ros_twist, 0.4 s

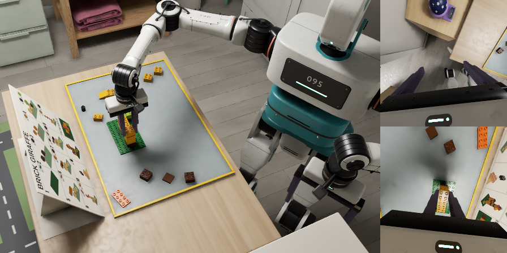R 454 -469 91, 0 0 -100, 88 -48 0, 31. L 474 180 285, 0 0 -100, 0 -100 0, 128. Base. Camera 1082 163 1193, -54 -33 -77, -58 81 6

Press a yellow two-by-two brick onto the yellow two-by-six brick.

right_twist: {linear: {x: -0.002, y: -0.001, z: -0.029}, angular: {x: 0.00, y: 0.00, z: 0.00}}
right_gripper: {position: 0.020}
left_twist: {linear: {x: 0.000, y: 0.000, z: 0.000}, angular: {x: 0.00, y: 0.00, z: 0.00}}
left_gripper: {position: 0.128}
cmd_vel: {linear: {x: 0.000, y: 0.000}, angular: {z: 0.000}}
